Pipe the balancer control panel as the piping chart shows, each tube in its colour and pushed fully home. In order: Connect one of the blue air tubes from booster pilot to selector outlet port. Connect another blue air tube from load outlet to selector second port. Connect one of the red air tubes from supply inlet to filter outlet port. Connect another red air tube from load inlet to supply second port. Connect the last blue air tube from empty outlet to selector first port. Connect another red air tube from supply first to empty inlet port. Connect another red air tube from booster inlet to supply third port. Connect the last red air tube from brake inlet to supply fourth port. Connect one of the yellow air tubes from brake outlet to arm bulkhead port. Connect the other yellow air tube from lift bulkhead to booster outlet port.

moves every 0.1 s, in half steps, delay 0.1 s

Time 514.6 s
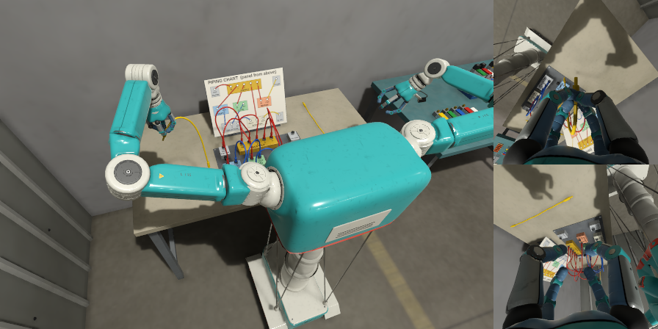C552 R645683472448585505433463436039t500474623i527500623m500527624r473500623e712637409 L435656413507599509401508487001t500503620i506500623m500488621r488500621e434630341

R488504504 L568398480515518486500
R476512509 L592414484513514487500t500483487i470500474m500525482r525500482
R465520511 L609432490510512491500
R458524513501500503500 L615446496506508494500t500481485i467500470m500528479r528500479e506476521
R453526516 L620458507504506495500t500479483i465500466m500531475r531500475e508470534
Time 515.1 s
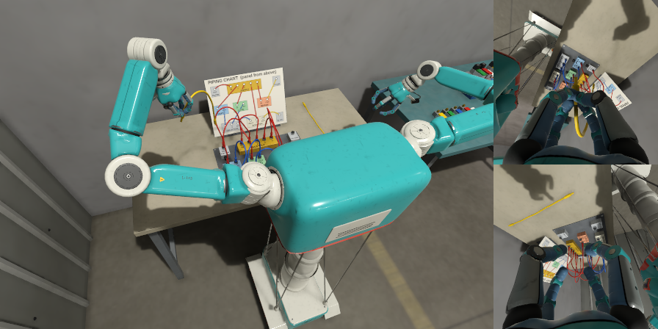C552 R637687475447585506433462436039t500474623i527500623m500527624r473500623e711635416 L460635410518597518402518501001t500503620i506500623m500488621r488500621e435626344

R453526516 L625468517504504495500t500478481i464500463m500532473r532500473
R453526516 L626482527
R453524516 L623492535
R453524516499502502500 L625496538e524456580
R454524516 L625496538e536452582
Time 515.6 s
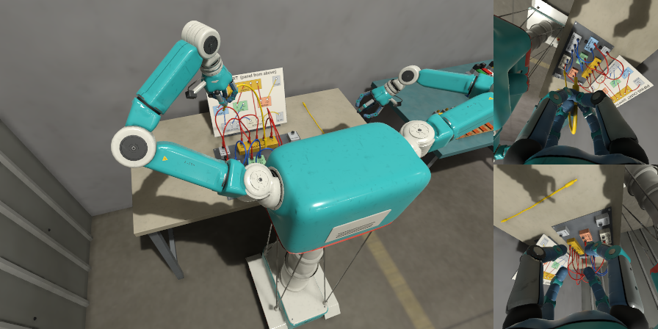C552 R624695479446584506433462436039t500474623i527500623m500527624r473500623e706634429 L494631417520596519402520503001t500502620i506500623m500488621r488500621e439616362

R454526516501500503500 L625496538e545452585
R453526516 L622498539e553456587
R453524516 L621504543e562458586
R453524514 L618512546503500499500e569464582
R453526514 L606530556e568480580
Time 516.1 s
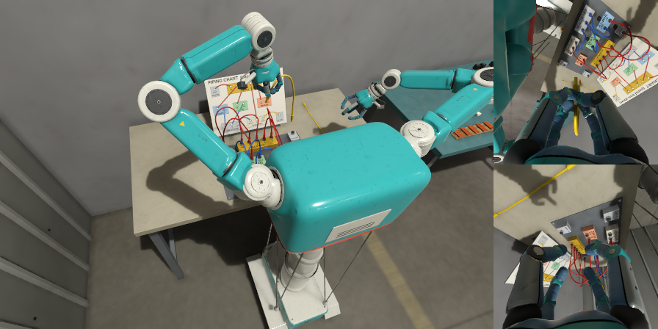C552 R612702484446584506434461436039t500474623i527500623m500527624r473500623e699635444 L526632428520596519402520503001t500502620i506500623m500488621r488500621e455603385

R454526516501500503500 L587552567e560496579
R453524516 L561572575e547514575
R453524514 L543586580e536528569
R463518511 L530594580e529538565
R477510507 L526594580502502501500e530542563
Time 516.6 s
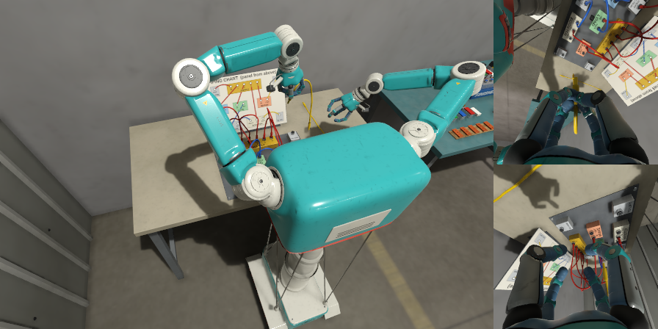C552 R600709488445583506434461436039t500474623i527500623m500527624r473500623e689638455 L543652448520596519402520503001t500502620i506500623m500488621r488500621e468607405

R489504503 L526594580e532546561
L525590576e533548558
L516568558
L509542535
L504518514t500480484i466500467m500530476r529500476
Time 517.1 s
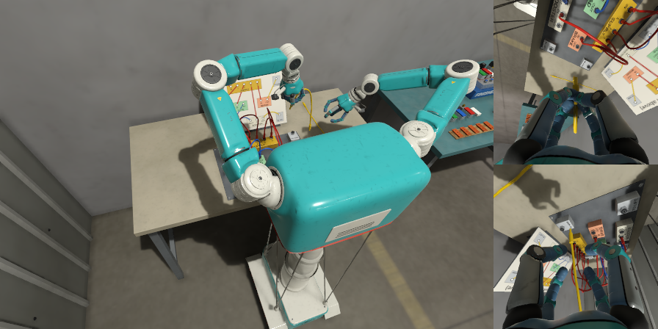C552 R598710489445583506434461436039t500474623i527500623m500527624r473500623e688638457 L549672465520596519402520504001t500502620i506500623m500488621r488500621e476618418

L501504503t500485489i472500477m500523484r523500484
hold
hold
hold
hold
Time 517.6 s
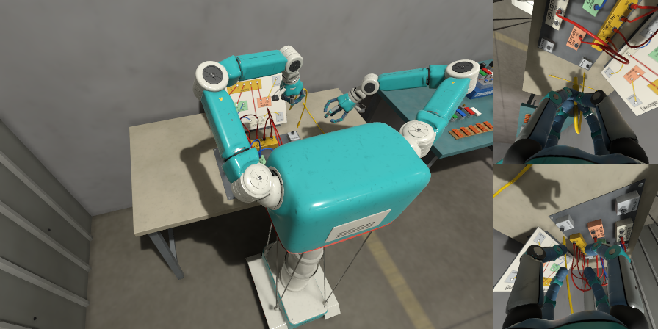C552 R598710489445583506434461436039t500474623i527500623m500527624r473500623e688638457 L549673466521596519402520504001t500502620i506500623m500488621r488500621e476619418

hold
hold
hold
hold
hold
